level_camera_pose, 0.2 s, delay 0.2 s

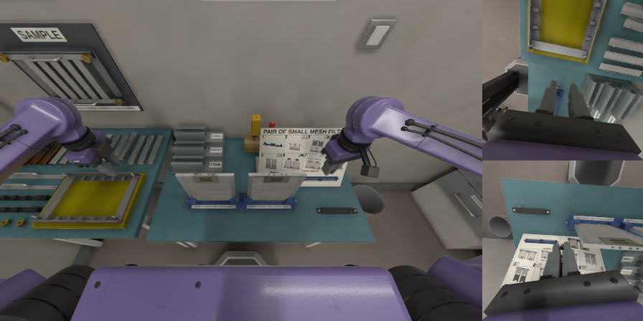R 276 430 269, 1 100 0, -97 1 -24, 8. L -414 440 280, 0 100 0, 0 0 100, 26. Base. Head 0 55. Camera 1451, 0 82 57, 100 0 0
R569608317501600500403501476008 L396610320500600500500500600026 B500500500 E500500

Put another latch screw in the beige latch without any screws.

R539607320499600500400499491000
